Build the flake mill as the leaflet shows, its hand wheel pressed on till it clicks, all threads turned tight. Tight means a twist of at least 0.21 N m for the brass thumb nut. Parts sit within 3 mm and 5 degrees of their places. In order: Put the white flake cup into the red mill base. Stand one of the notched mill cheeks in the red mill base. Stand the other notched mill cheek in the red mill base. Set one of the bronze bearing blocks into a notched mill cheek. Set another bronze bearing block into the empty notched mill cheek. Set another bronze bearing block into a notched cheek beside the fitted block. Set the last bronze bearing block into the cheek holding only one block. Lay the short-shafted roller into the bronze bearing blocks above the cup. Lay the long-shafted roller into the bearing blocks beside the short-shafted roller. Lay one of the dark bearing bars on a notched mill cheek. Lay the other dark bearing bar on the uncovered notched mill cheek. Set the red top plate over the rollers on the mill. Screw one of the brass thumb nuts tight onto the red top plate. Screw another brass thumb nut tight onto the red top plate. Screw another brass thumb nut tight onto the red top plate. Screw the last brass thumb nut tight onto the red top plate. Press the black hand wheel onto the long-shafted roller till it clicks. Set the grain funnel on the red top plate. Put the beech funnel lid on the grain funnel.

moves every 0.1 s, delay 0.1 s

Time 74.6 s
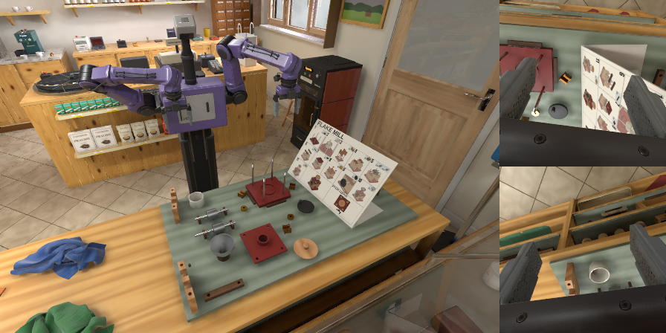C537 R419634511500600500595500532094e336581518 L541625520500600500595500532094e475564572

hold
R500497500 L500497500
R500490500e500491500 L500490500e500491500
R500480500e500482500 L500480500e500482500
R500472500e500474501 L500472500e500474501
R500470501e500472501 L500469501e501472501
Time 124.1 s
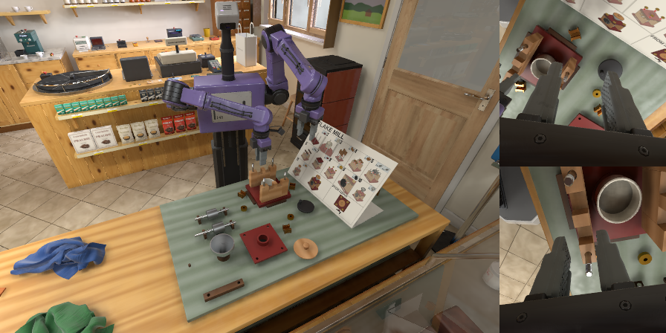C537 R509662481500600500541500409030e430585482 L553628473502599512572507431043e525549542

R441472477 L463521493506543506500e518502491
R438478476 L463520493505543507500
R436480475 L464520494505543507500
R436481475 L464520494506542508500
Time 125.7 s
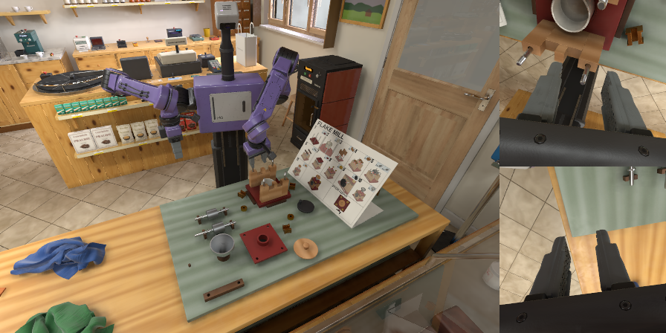C537 R429633450501600500541500409030e366581504 L505654465505593535407518467043e535566516

R437482476 L463525494507540516500
R445484479 L466531495507540517500
R455487483 L470537496507539517500
R471492488 L477544497507539518500
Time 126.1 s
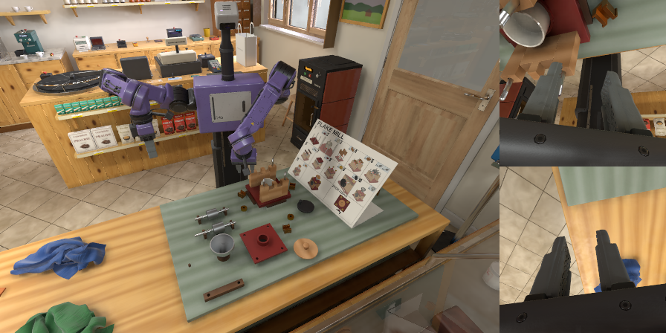C537 R409627442501600500541500409030e361582510 L493663463506591541401501513043e532577507

L483548498507538518500
L490547499506533517500
L495540500505526514500
L498526500502516509500
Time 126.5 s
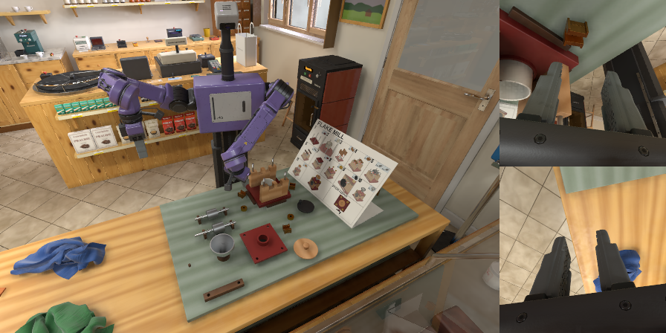C537 R404625440500600500541500409030e360582511 L488678462506589546416479551043e530592499

L499513500501508504500
L500504500
hold
hold
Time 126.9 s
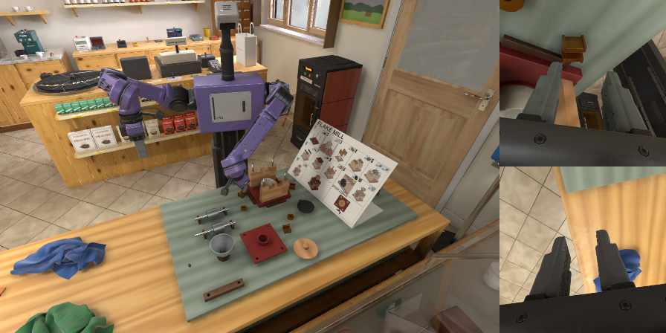C537 R404625440500600500541500409030e360582511 L487683462506588547423474559043e530599497

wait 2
L503507503
L505514506
L507523507500501500500
L506527506
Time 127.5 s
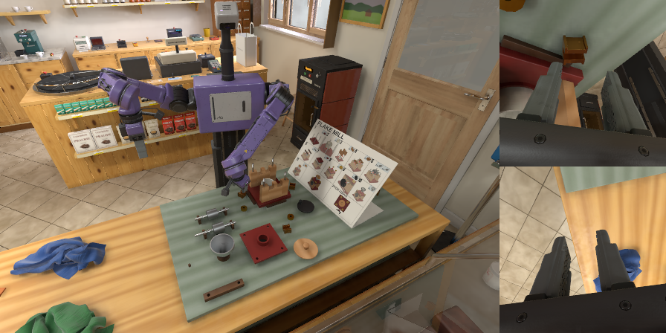C537 R404625440500600500541500409030e360582511 L488685463506588547423474559043e530599497

L504527504
L501522502
L500515501
L500509500
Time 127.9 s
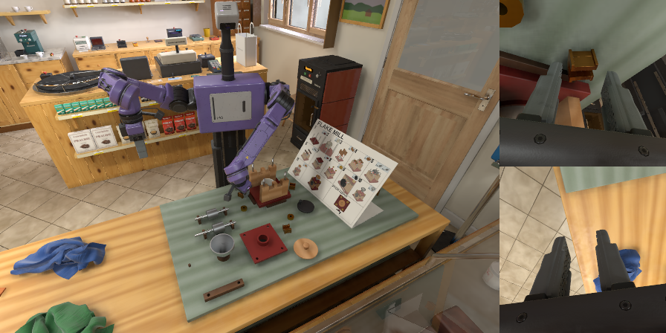C537 R404625440500600500541500409030e360582511 L490693465507588547424474559043e531603496

hold
L501502500499500501460
L500501500499500501460
L500500500500500500471
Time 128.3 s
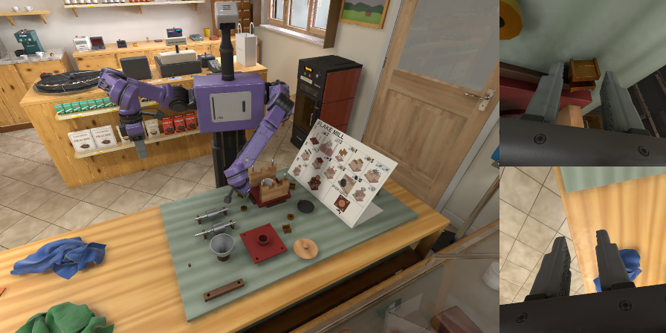C537 R404625440500600500541500409030e360582511 L490695465506588547424474559029e531604496

hold
L499501500500499500500
L499491500499495499500
L499478500497488498500
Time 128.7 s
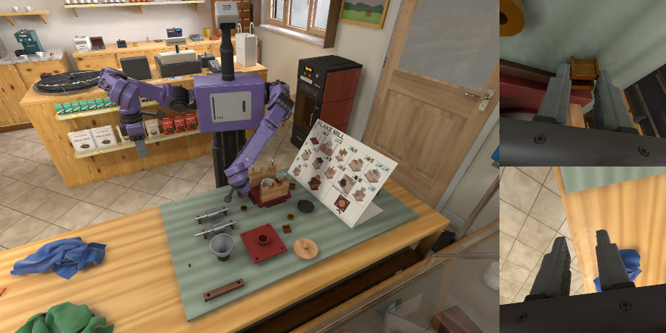C537 R404625440500600500541500409030e360582511 L490695464507588546423475559027e531604496

L498465501495477496500e515466508
L499456500493467494500
L500454501493460493500
L501455501494456493500
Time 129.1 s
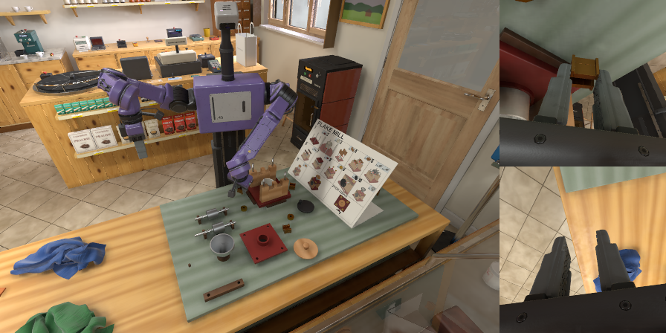C537 R404625440500600500541500409030e360582511 L489686464501591542412480543026e534594498

L501458501496455494500
L502460502497455495500
L504462503498455496500
L506464505499455497500
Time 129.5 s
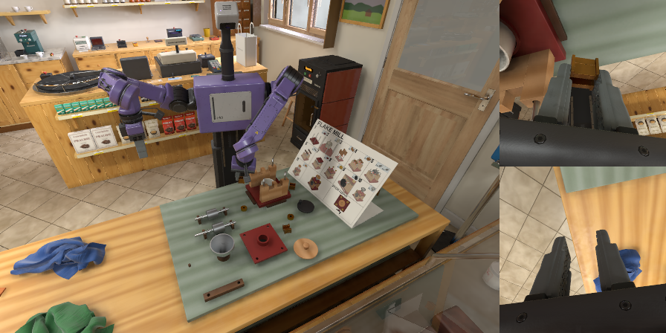C537 R404625440500600500541500409030e360582511 L490672465488593534401489496026e540579505

L508465506500454499500
L510467508502454500500
L514470510503454501500e514467536
L517474512505455502500e514470538
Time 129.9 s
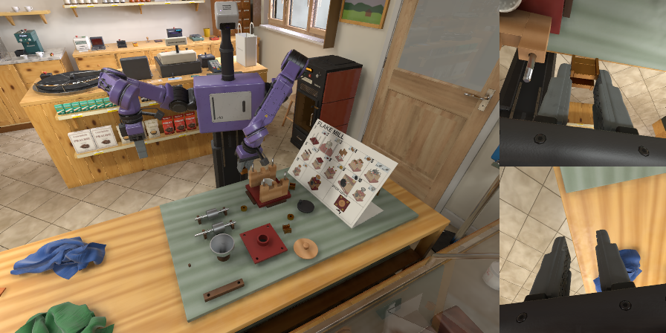C537 R404625440500600500541500409030e360582511 L492660466475594523416491447026e545567515

L521479515506456503500
L523484518507456504500
L526491520508456505500
L527497521509456507500
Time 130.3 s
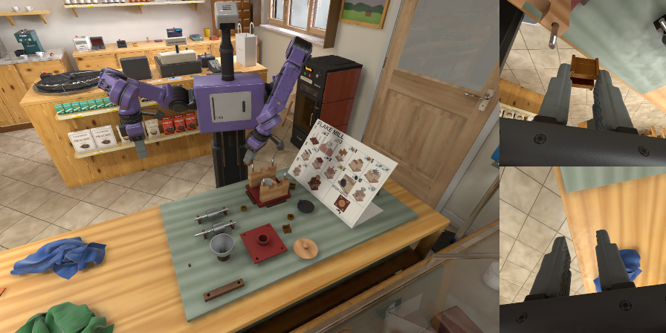C537 R404625440500600500541500409030e360582511 L498653471463592512454493412026e550558528

L527508520511457508500
L524517518512457509500
L518529514513459510500e519504507
R500500500 L512536509513461510500e519510495
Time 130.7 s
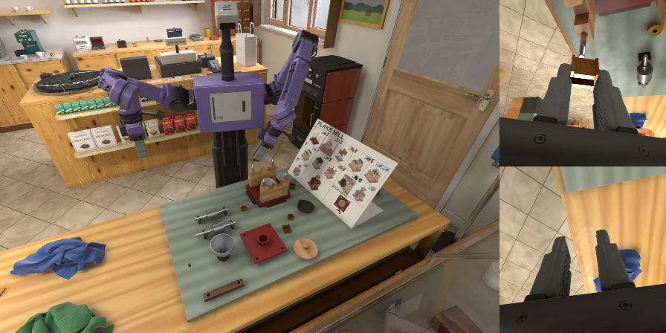C537 R404625440500600500541500409030e360582511 L507654477452588501502502400026e558554538

L507537505510471508500e516513487
L504532502506482505500
L501520501
L500510500
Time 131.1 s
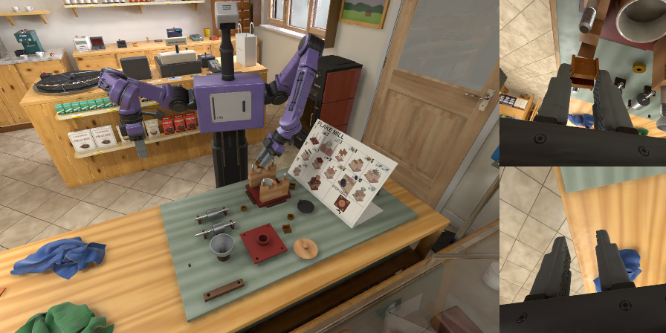C537 R404625440500600500541500409030e360582511 L510665479445583492537516409026e564558536

hold
L500500500500500500500
hold
hold
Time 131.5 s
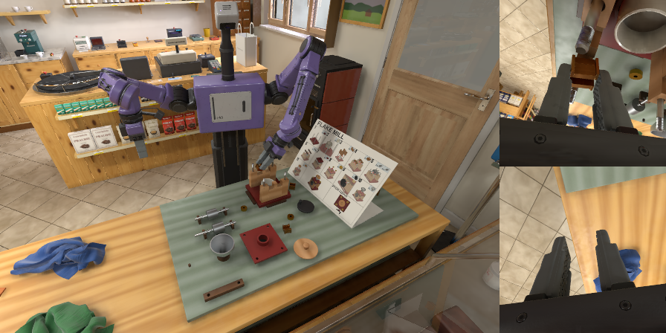C537 R404625440500600500541500409030e360582511 L510668479444583492539517410026e565559534

hold
L500499500
L500500500
L500502500
L500502501
L501502502
L501501504
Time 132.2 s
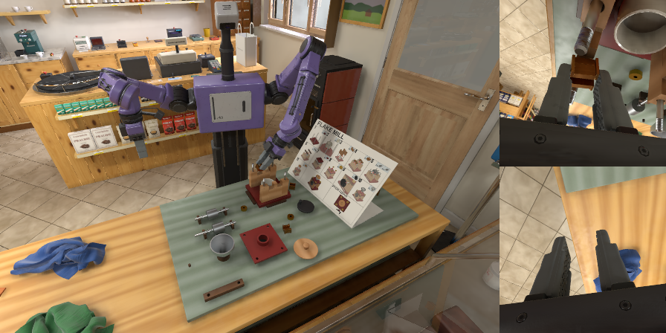C537 R404625440500600500541500409030e360582511 L510668479444583492539517410026e565560534

L501501505
L500501505498499496500
L500502504496499491500
L500503503495499487500
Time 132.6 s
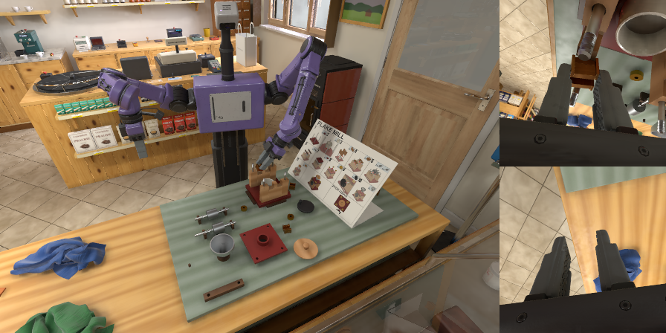C537 R404625440500600500541500409030e360582511 L510669480445583491539516409026e565559534

L499505503495499486500
L500507502496500487500
L500508501497500489500
L501507501498501493500
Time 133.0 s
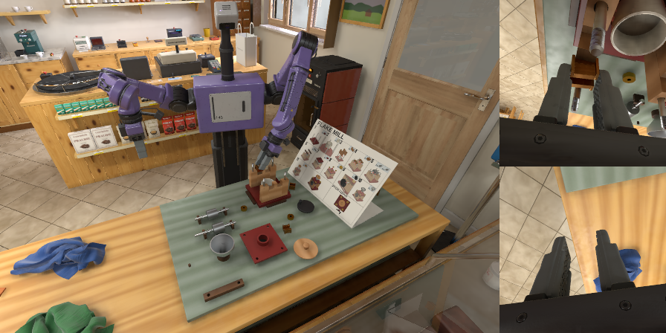C537 R403625440500600500541500409030e360582511 L509670480457589484542504409026e556555535

L501504501
hold
hold
hold
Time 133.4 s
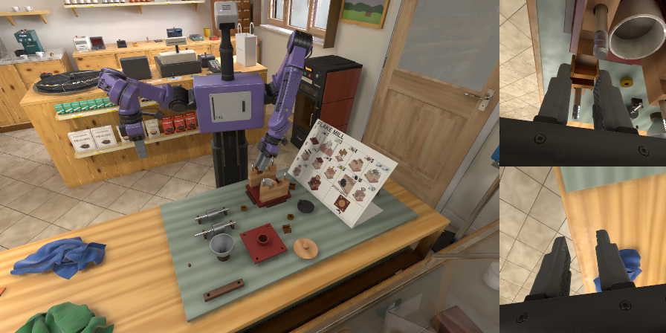C537 R404625440500600500541500409030e360582511 L509672480462591483542500409026e551554535

hold
L501504500
L501507500500501499500
L501508500
L501506500
L501504500
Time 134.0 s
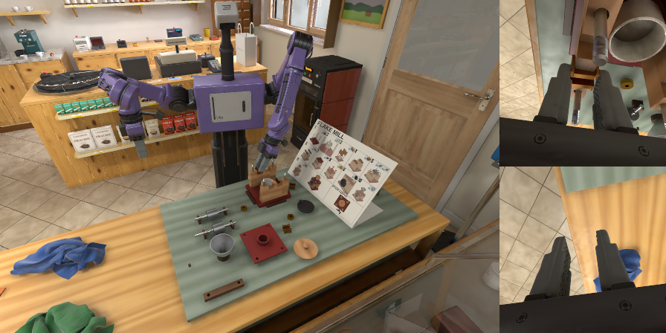C537 R404625440500600500541500409030e360582511 L509673480463591483541500409026e551554533

L500502500501500500511
hold
hold
hold
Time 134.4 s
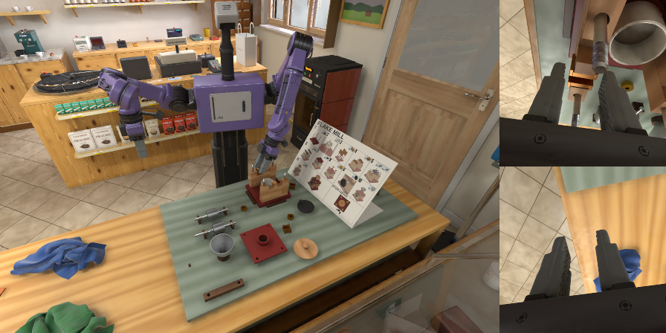C537 R404625440500600500541500409030e360582511 L509674480463591483541500409037e551555532

L500498500499501500500
L501487500499504498500
L502474500498509497500
L507463500496520493500
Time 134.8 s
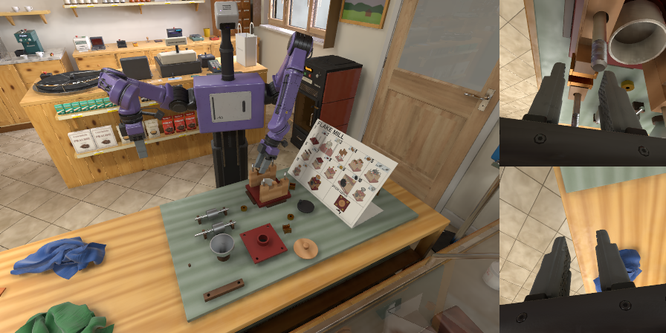C537 R404625440500600500541500409030e360582511 L509673480463591483540500408037e551555533

L513458500495530490500e489484532
L524463500494538487500e495489526
L532471499495542487500e504494518
L538483497495543488500
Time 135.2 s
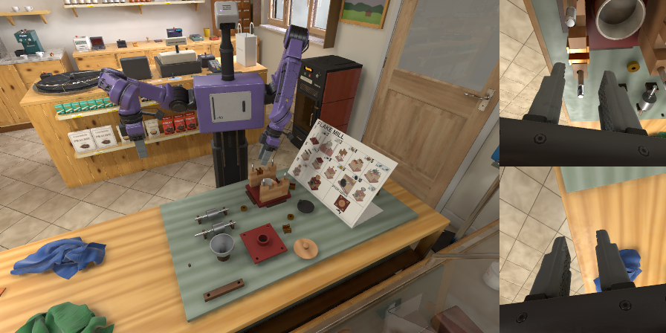C537 R404625440500600500541500409030e360582511 L513661480468594488513492401037e548549543

L542492497496543489500
L542500497497543489500
L541505498498544490500
L539510497499544491500
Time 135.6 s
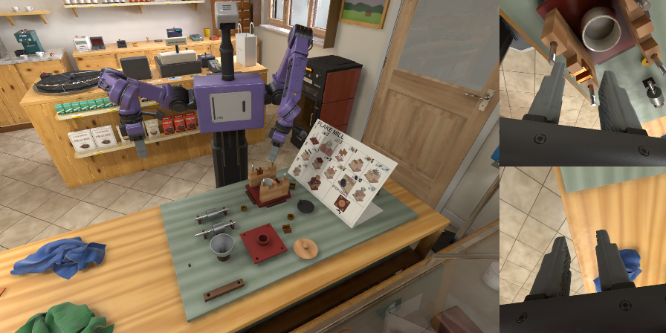C537 R404625440500600500541500409030e360582511 L525657479477597497463488408037e553550544

L537515497500544492500
L535521498502544493500e518516480
L532526499502544494500
L527531499503544495500
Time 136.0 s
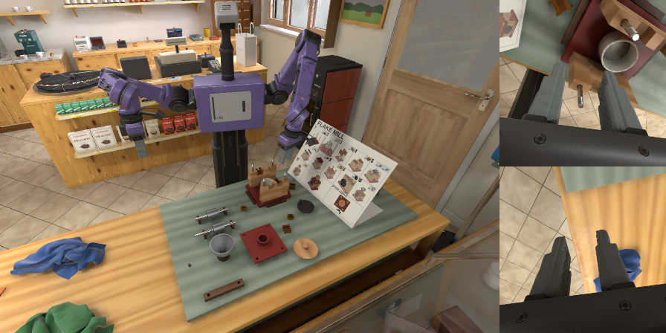C537 R404625440500600500541500409030e360582511 L538661478487599505422493437037e561555540

L522535500504544496500
L518540500505544497500
L514543501506543497500
L510542501506538498500
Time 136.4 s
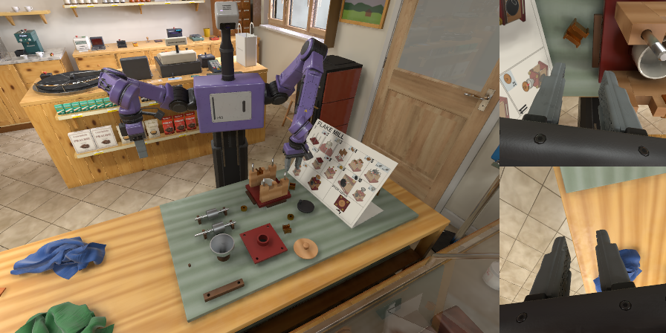C537 R404625440500600500541500409030e360582511 L546672478497599514402499483037e566562531

L505536501505530499500
L503523501503519500500
L501512501
hold
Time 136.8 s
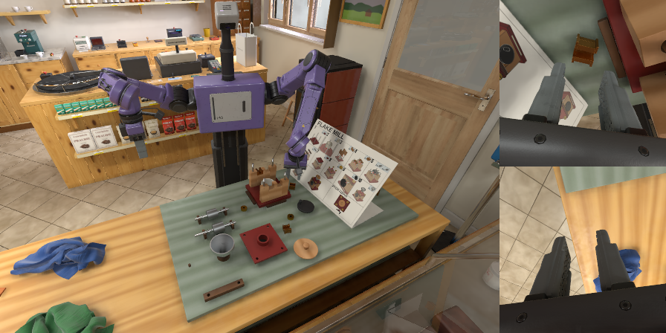C537 R404625440500600500541500409030e360582511 L549684478505598520402500520037e568571522

hold
L500500500500500500500
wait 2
L499512500500501500500
L499524500
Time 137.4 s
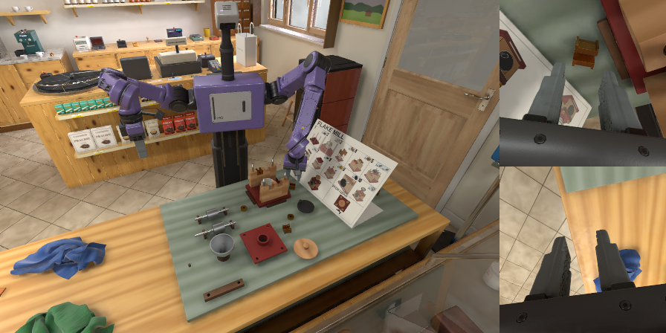C537 R404625440500600500541500409030e360582511 L549685478505598520403500523037e568571521

L499533500
L500533499
L500524500
L500514500
